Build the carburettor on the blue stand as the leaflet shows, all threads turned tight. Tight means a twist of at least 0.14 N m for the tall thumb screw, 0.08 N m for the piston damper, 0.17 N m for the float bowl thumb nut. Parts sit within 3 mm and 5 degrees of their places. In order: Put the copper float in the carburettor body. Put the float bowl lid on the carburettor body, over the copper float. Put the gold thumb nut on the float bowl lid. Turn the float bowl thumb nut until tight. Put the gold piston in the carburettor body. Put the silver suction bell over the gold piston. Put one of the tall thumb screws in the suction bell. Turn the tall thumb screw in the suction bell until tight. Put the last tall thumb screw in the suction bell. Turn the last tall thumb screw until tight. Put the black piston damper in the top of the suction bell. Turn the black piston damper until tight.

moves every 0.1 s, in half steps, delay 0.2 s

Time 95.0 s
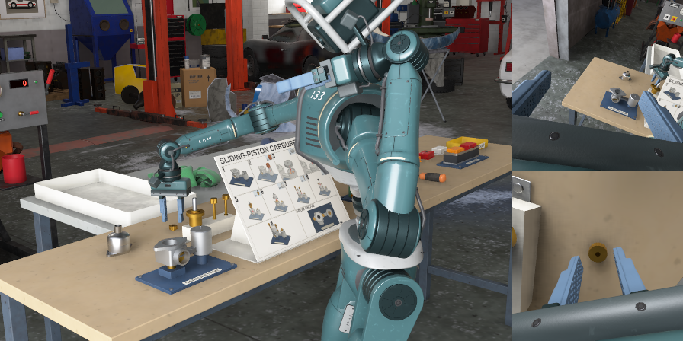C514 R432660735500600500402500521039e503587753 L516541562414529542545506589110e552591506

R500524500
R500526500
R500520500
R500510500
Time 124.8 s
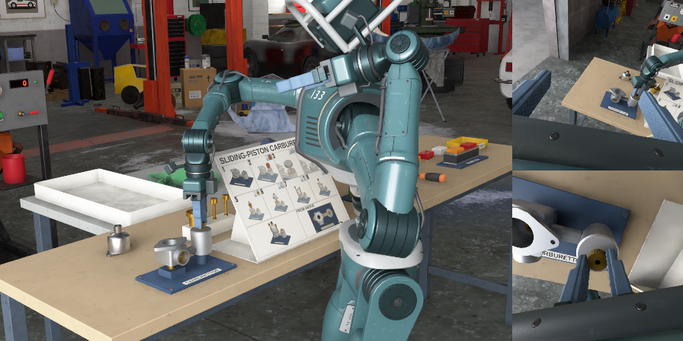C514 R460640663499600501544500590022e480561731 L516541562414529542545506589110e551591506

R500500498500602500500
R500500498500600500500e500500500
R500500498500568502500
R500500498500526500500
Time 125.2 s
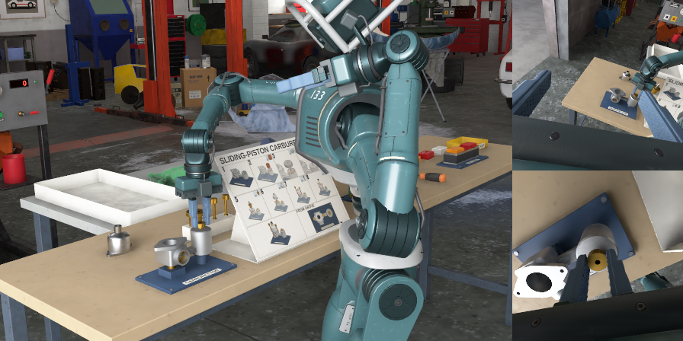C514 R460640663499600500594500533022e480562731 L516541562414529542545506589110e551591506

R500500498500504500500
hold
R500500498500500500511
hold
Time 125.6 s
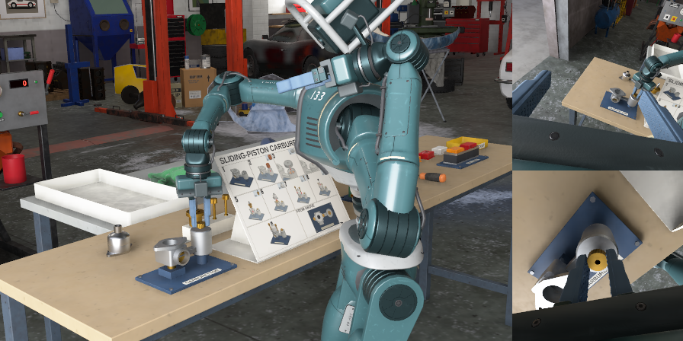C514 R460640663499600501598501522022e480562731 L516541562414529542545506589110e551591506

R500500500
hold
R500500502500496500500
R500500500500464500500
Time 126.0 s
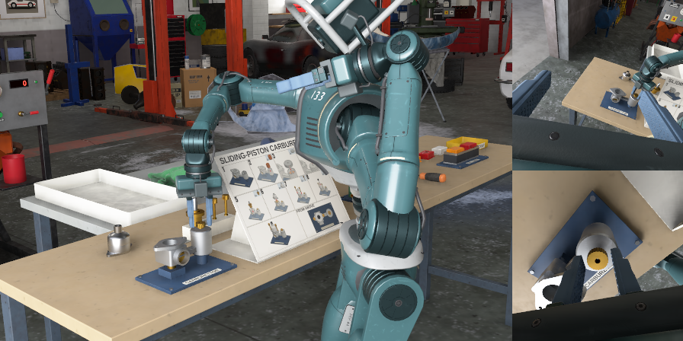C514 R460640663499600501598501522033e479562731 L516541562414529542545506589110e551591506

R500500500500424500500
R500500500500404500500
R500500500500400498500e500494500
R500500500500396498500
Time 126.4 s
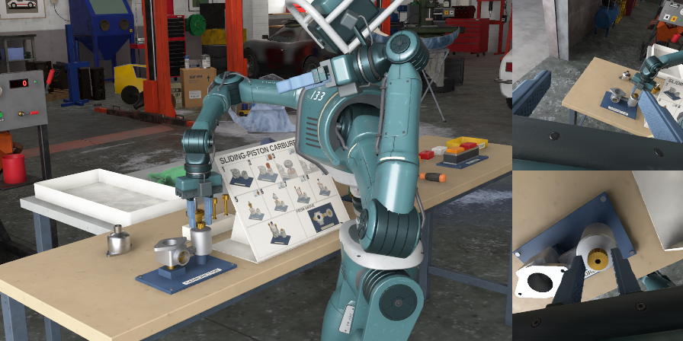C514 R460640663499600501577501564033e480562731 L516541562414529542545506589110e551591506

R500500500500398500500
R500500500500398500500e500494500
R500500500500398500500
R500500500500398500500
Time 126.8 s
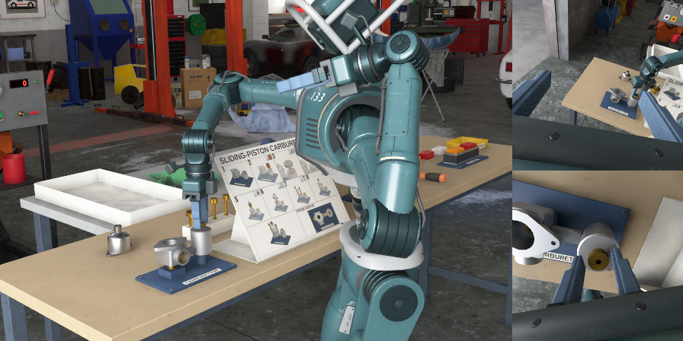C514 R460640663499600501510500599033e479561731 L516541562414529542545506589110e552591505

R500500500500396498500
R500500500500398498500e498494496
R500500500500398500500
R500500500500398500500
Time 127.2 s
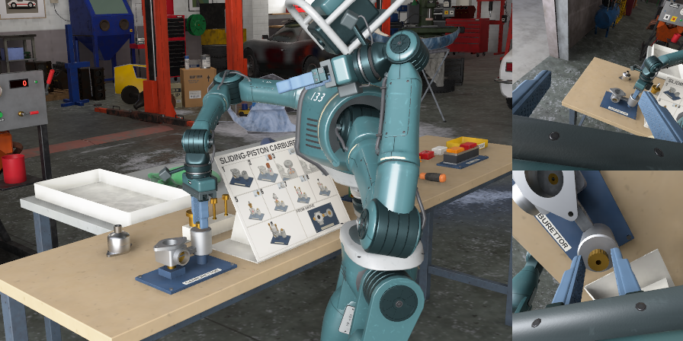C514 R460640663499600501437499578033e479561730 L516541562414529542545506589110e552591506

R500500500500398498500
R500500500500398498500e500494500
R500500500498398500500
R500500500498398500500
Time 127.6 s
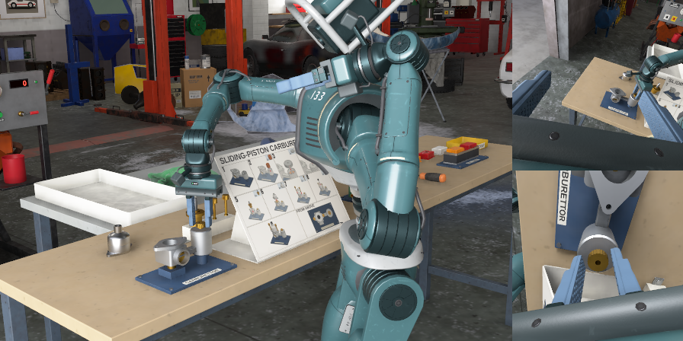C514 R460640663499600501401499512033e479560730 L516541562414529542545506589110e551591506

R500500500500398500500
R500500500502398500500e498494496
R500500500500398500500
R500500500500398498500
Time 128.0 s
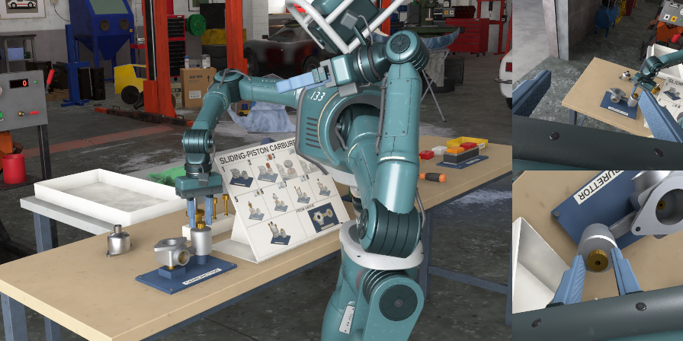C514 R460640663499600501420499439033e479560730 L516541562414529542545506589110e551591506

R500500500500398498500
R500500500500398500500e500494500
R500500500500400500500
R500500500500432500500
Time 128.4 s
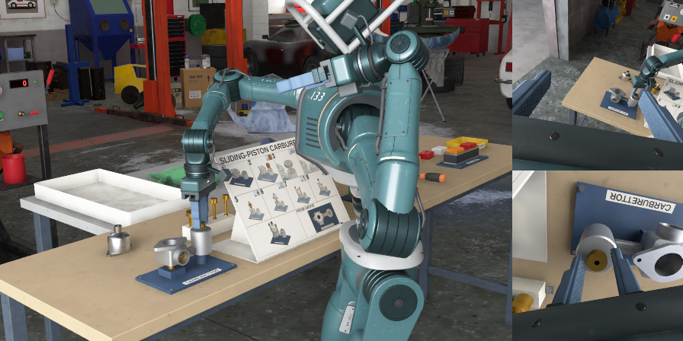C514 R460640663499600500485500401033e479559730 L516541562414529542545506589110e551591506

R500500500500474500500
hold
R500500500500500500484
hold
